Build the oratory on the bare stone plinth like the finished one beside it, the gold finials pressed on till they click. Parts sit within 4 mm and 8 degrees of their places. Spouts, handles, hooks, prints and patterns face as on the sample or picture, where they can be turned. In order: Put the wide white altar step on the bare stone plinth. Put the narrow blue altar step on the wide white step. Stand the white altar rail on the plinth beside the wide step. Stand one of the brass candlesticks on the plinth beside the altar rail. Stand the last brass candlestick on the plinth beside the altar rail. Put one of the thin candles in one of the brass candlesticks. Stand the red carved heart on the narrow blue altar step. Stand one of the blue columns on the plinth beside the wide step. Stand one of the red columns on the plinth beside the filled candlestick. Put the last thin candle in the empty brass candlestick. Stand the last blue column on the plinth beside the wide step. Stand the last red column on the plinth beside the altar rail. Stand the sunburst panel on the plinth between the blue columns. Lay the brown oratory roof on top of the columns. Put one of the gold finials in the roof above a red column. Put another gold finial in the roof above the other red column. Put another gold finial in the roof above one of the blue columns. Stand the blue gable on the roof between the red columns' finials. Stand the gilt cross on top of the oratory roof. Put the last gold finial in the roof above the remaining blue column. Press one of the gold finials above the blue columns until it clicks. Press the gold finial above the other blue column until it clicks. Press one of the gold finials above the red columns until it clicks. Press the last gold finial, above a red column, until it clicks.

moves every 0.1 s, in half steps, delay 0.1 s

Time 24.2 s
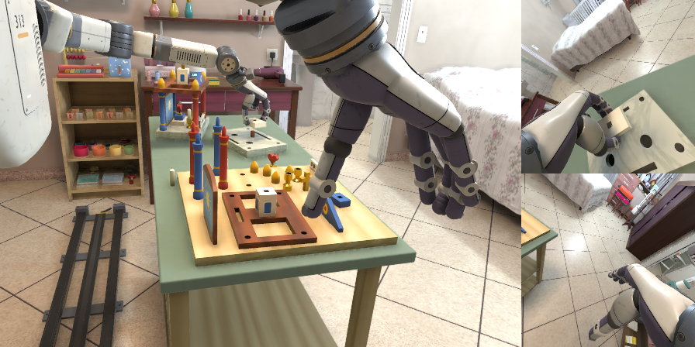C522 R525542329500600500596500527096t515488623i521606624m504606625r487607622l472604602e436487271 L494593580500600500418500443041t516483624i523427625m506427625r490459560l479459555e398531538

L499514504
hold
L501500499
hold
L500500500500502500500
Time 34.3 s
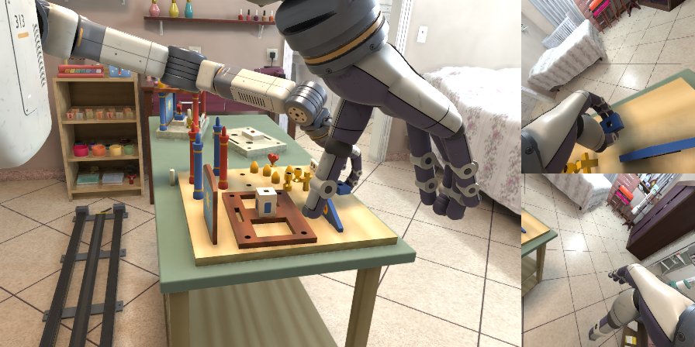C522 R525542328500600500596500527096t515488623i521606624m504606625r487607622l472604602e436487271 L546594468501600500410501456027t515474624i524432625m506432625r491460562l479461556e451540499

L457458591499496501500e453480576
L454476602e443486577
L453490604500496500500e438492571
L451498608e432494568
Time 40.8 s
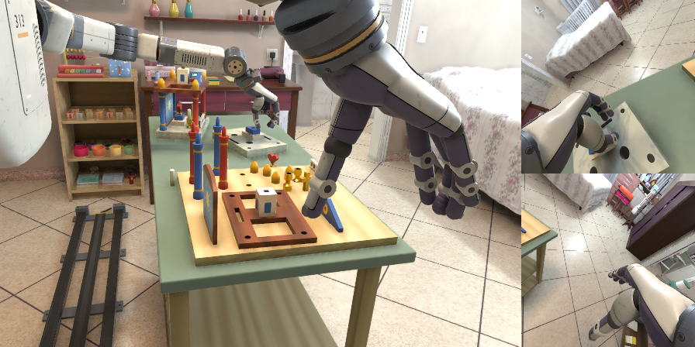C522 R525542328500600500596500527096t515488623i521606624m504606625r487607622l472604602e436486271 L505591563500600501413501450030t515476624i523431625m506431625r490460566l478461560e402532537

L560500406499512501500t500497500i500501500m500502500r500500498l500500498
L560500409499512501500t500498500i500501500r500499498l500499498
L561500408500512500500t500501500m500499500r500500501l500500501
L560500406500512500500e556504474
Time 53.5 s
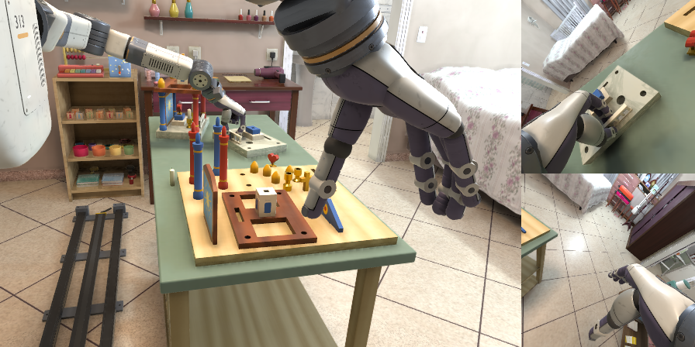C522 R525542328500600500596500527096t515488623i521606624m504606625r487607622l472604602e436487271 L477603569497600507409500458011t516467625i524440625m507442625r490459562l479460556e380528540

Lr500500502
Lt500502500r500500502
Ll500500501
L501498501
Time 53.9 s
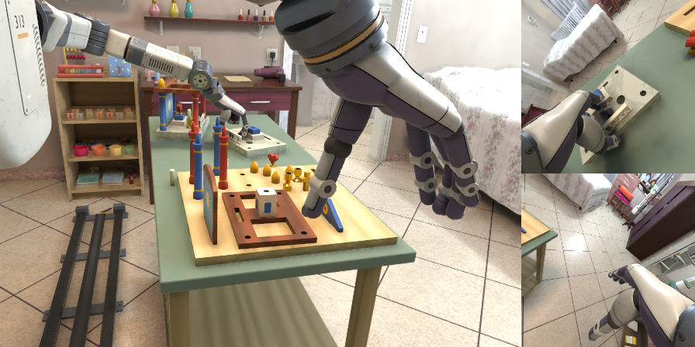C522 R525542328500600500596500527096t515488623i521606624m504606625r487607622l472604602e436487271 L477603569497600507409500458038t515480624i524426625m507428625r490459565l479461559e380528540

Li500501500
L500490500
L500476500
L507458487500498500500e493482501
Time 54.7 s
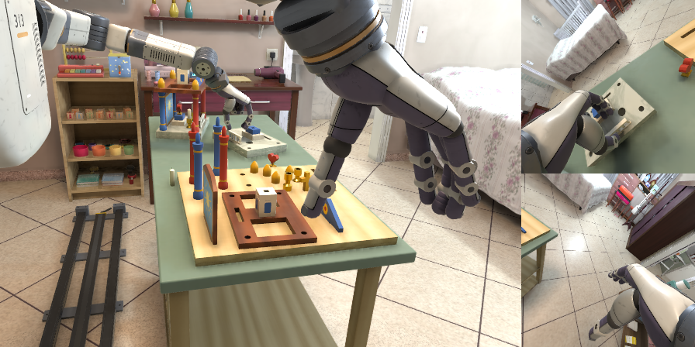C522 R525542328500600500596500527096t515488623i521606624m504606625r487607622l472604602e436486271 L484591559497600506412501453037t515480624i524427625m507428625r490459565l478461559e383526540

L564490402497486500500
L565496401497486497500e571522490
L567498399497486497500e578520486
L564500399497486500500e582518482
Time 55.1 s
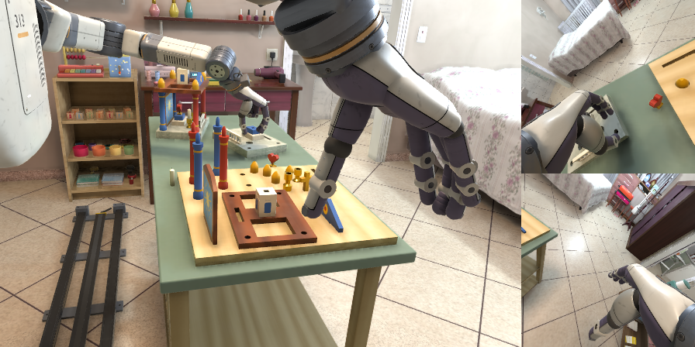C522 R525542328500600500596500527096t515488623i521606624m504606625r487607622l472604602e436486271 L497589539498600504417501445037t515480624i524427625m507428625r490459565l478461559e396530538

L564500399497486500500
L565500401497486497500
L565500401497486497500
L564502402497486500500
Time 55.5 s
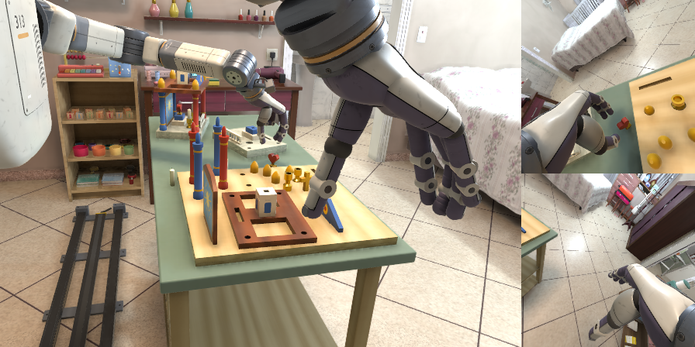C522 R525542328500600500596500527096t515488623i521606624m504606625r487607622l472604602e436487271 L509589522499600502422500438037t515480624i524427625m507428625r490459565l478461559e409534534

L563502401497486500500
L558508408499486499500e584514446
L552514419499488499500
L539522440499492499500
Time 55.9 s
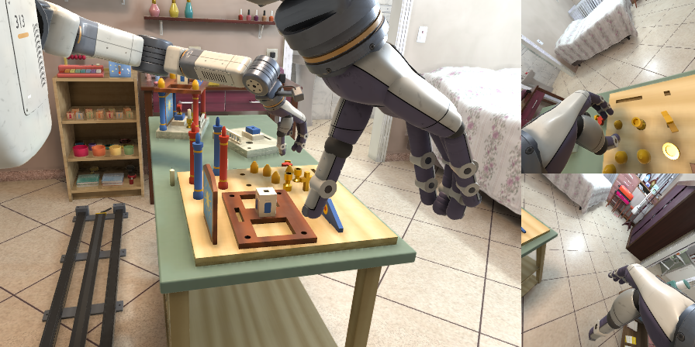C522 R525542328500600500596500527096t515488623i521606624m504606625r487607622l472604602e436486271 L522591501499600500429500430037t515480624i524427625m507428625r490459565l478461559e430538522

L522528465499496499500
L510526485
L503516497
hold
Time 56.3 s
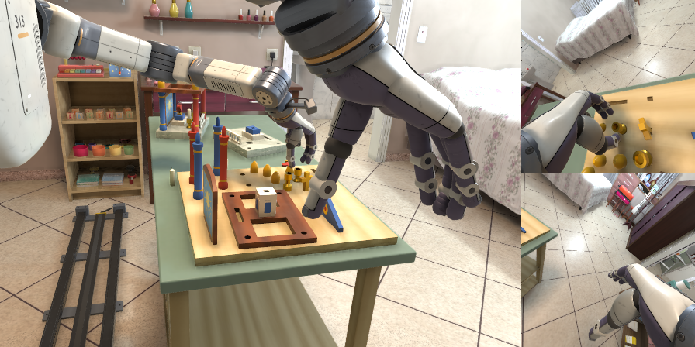C522 R525542328500600500596500527096t515488623i521606624m504606625r487607622l472604602e436486271 L526595496500600500430500428037t515480624i524427625m507428625r490459565l478461559e434541518

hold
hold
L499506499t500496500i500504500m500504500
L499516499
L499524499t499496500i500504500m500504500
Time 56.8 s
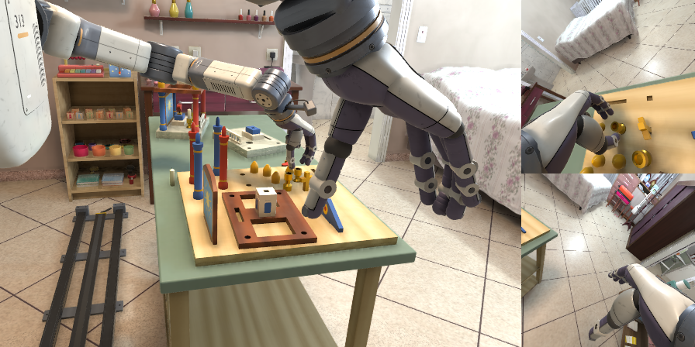C522 R525542328500600500596500527096t515488623i521606624m504606625r487607622l472604602e436487271 L525596496500600500430500428034t516478624i524429625m507429625r490459565l478461559e434541518

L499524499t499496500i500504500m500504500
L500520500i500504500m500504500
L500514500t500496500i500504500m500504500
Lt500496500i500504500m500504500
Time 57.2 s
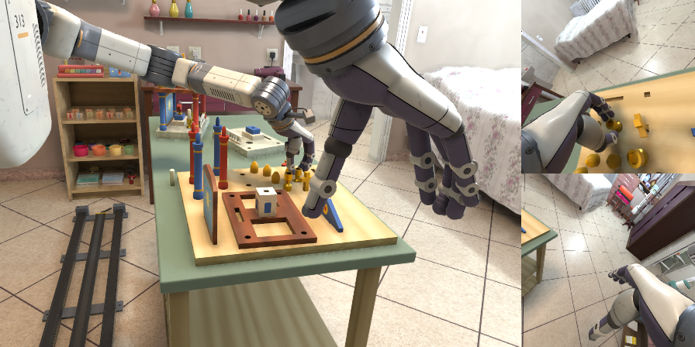C522 R525542328500600500596500527096t515488623i521606624m504606625r487607622l472604602e436487271 L525601496500600500430500429023t515473624i524435625m507435625r490459565l478461559e434544517

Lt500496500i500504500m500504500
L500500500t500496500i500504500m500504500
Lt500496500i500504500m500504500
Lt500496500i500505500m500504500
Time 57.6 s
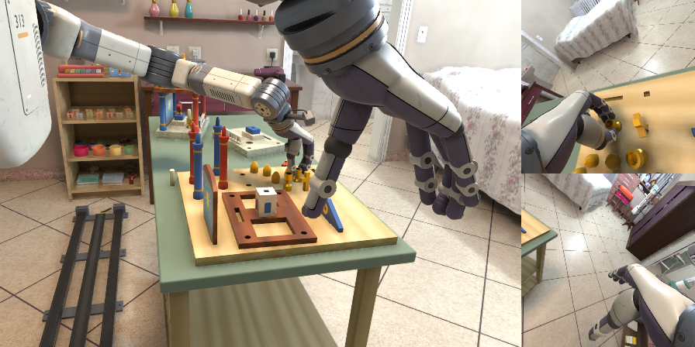C522 R525542328500600500596500527096t515488623i521606624m504606625r487607622l472604602e436487271 L525601496500600500430500429015t515469624i524439625m507439625r490459565l478461559e434544517

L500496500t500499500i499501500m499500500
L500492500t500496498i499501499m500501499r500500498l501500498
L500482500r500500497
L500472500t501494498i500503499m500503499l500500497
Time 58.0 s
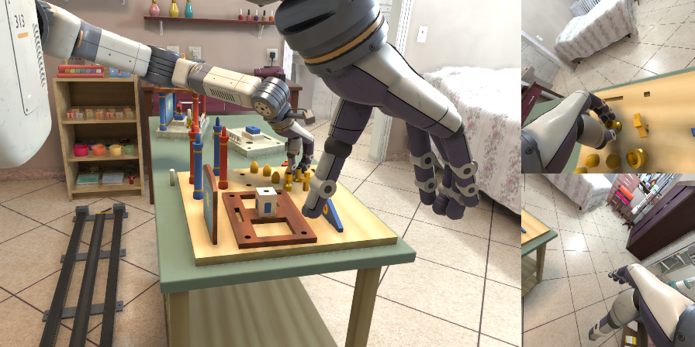C522 R525542328500600500596500527096t515488623i521606624m504606625r487607622l472604602e436487271 L525600496500600499430500429014t515468624i524439625m506440625r490459564l479461558e434543517

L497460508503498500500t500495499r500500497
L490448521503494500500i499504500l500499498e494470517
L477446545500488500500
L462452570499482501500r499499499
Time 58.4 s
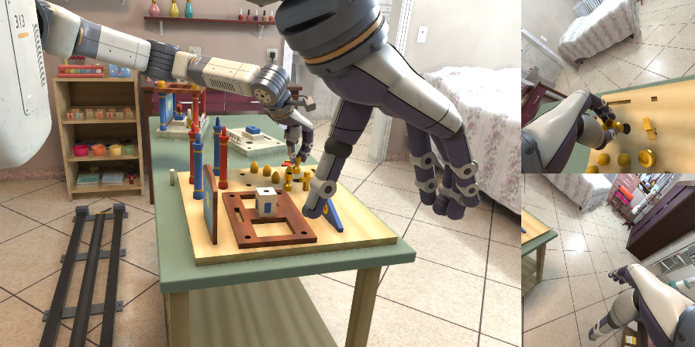C522 R525542328500600500596500527096t515488623i521606624m504606625r487607622l472604602e436487271 L524592498500600501432501427013t515468624i524440626m506440625r491459561l479460556e433540519

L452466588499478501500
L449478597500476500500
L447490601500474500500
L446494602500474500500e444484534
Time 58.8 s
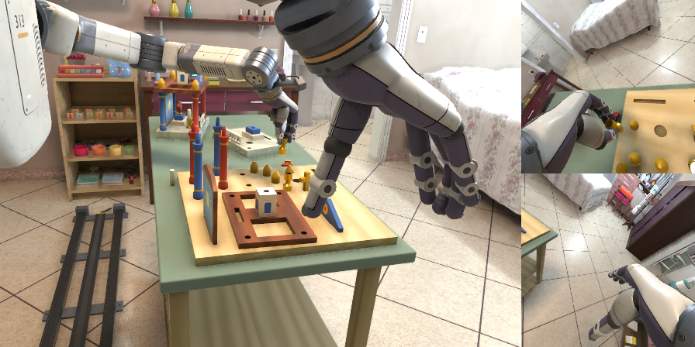C522 R525542329500600500596500527096t515488623i521606624m504606625r487607622l472604602e436487271 L514586516500600500444500417013t515468624i524440626m506440625r490459561l479460555e424536526

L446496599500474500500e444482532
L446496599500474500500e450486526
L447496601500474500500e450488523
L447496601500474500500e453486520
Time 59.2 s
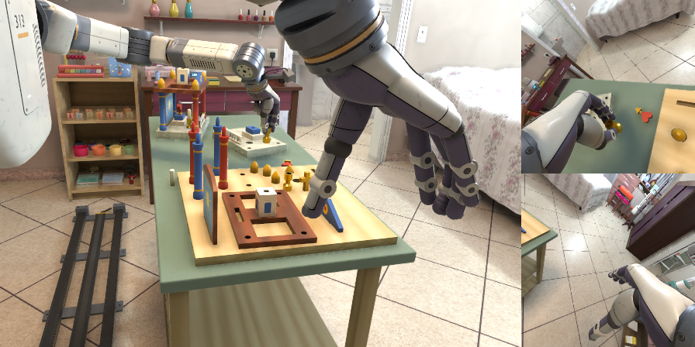C522 R525542328500600500596500527096t515488623i521606624m504606625r487607622l472604602e436487271 L502585538500600500462500408013t515468624i524440626m506440625r490459561l479460555e411533534

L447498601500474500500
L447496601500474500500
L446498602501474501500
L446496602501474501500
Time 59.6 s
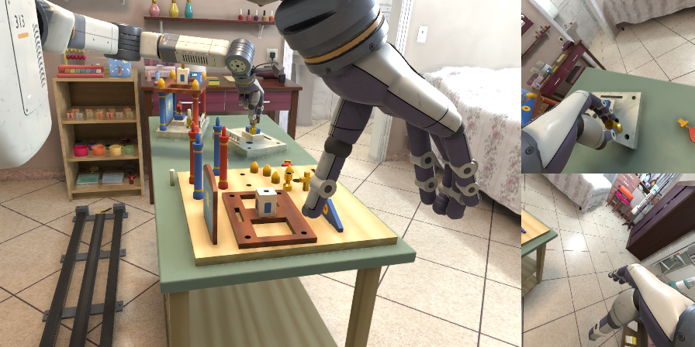C522 R525542328500600500596500527096t515488623i521606624m504606625r487607622l472604602e436487271 L493584556500600499477500403013t515468624i524440626m506440625r490459561l479460555e404531536

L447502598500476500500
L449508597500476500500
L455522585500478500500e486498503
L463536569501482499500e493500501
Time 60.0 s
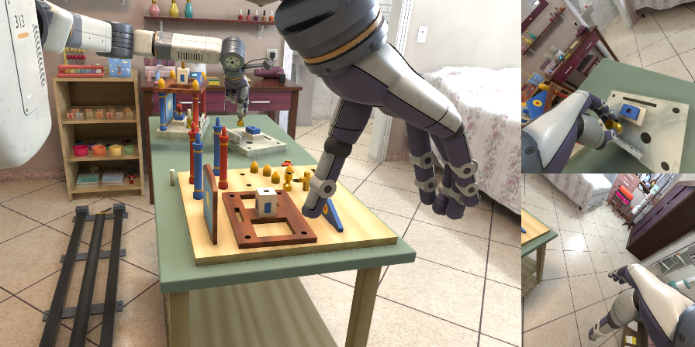C522 R525542328500600500596500527096t515488623i521606624m504606625r487607622l472604602e436487271 L482585576500600499494499400013t515468624i524440626m506440625r490459561l479460555e398531538

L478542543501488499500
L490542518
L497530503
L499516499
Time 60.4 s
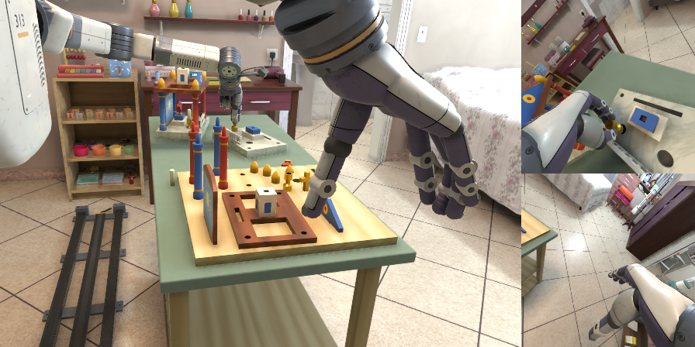C522 R525542329500600500596500527096t515488623i521606624m504606625r487607622l472604602e436486271 L478594584501600499501499400013t515468624i524440626m506440625r490459561l479460555e398532538

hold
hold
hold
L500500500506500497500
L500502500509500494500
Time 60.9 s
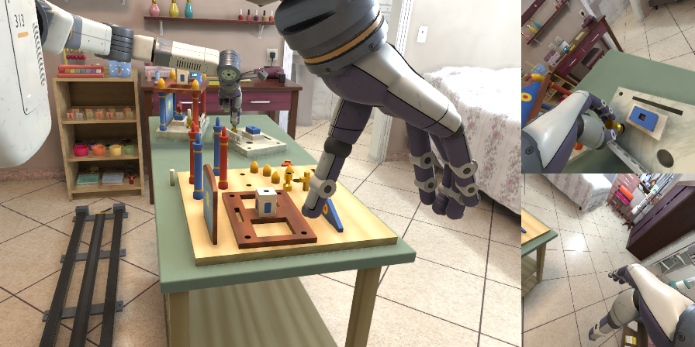C522 R525542328500600500596500527096t515488623i521606624m504606625r487607622l472604602e436486271 L478595584501600500501500400013t515468624i524440626m506440625r490459561l479460555e398532538

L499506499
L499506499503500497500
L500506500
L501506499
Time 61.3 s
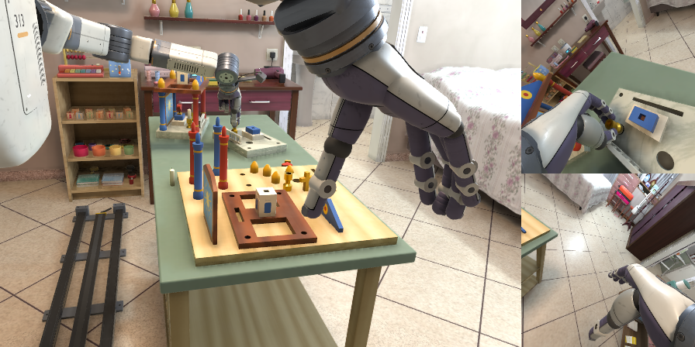C522 R525542328500600500596500527096t515488623i521606624m504606625r487607622l472604602e436486271 L478596584503600504501504400013t515468624i524440626m506440625r490459561l479460555e396533538

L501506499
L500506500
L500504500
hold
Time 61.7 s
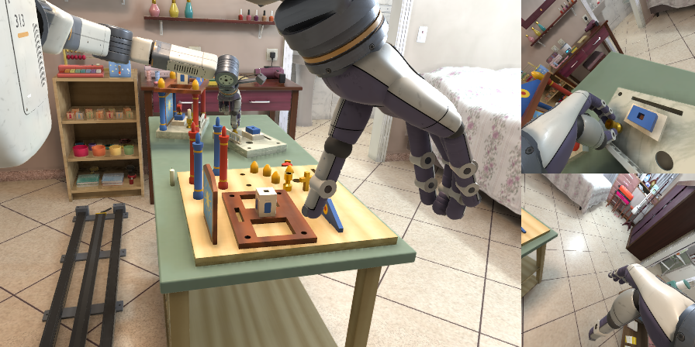C522 R525542328500600500596500527096t515488623i521606624m504606625r487607622l472604602e436486271 L478597584503600504501504400013t515468624i524440626m506440625r490459561l479460555e397533538

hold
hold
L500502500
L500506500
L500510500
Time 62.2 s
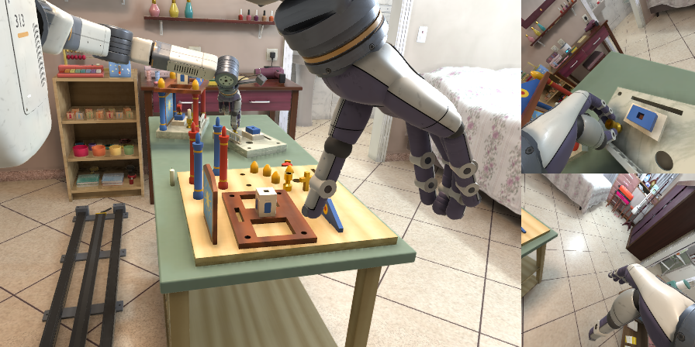C522 R525542328500600500596500527096t515488623i521606624m504606625r487607622l472604602e436486271 L478598584503600504501504400013t515468624i524440626m506440625r490459561l479460555e397533537

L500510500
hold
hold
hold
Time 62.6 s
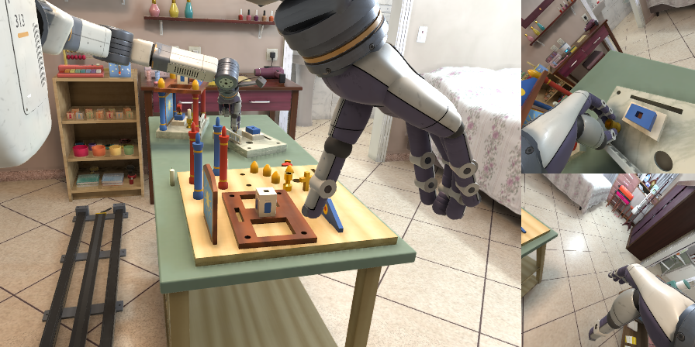C522 R525542328500600500596500527096t515488623i521606624m504606625r487607622l472604602e436486271 L478599584504600504501504400013t515468624i523440626m506440625r490459561l479460555e397534537

Lt500498500i500502500m500501500
Lt500499500i500501500m500501500
Lt500502500i500498500m500498500
Lt500504500i500495500m500495500
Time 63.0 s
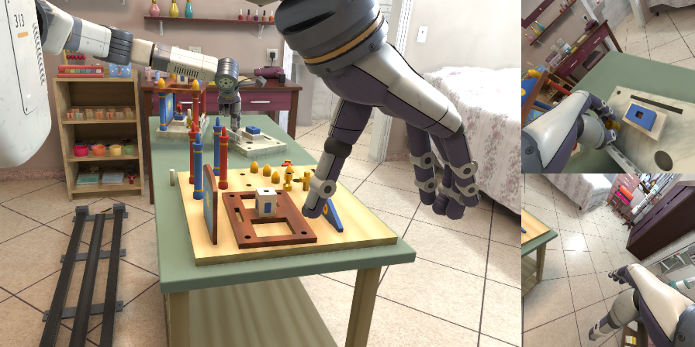C522 R525542328500600500596500527096t515488623i521606624m504606625r487607622l472604602e436486271 L478599584503600504501504400015t514470624i524440626m506440625r490459561l479460555e397534537

Lt500511500i500486499m500488500r500500501l500500501
Lm500488500r500501503l500500502
Lt501506500i500492499m500492500
Li500498500r500501503l500500502
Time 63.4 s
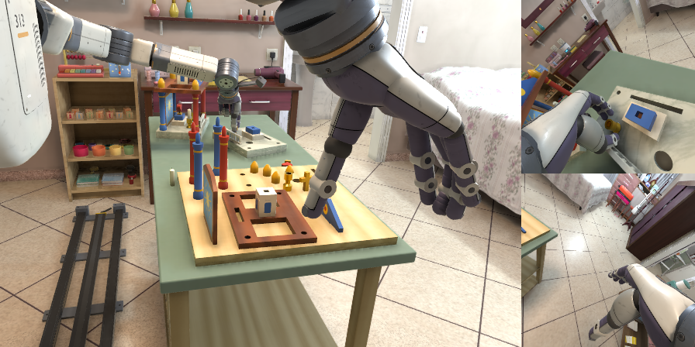C522 R525542328500600500596500527096t515488623i521606624m504606625r487607622l472604602e436486271 L478599584503600504501504400036t514479624i524427625m506428625r490459563l478460557e397534537

Lr500500502
Lr500500502
Ll501501501
Lr500500501
L500490500
L501476499l500501501
L506462483500502500500
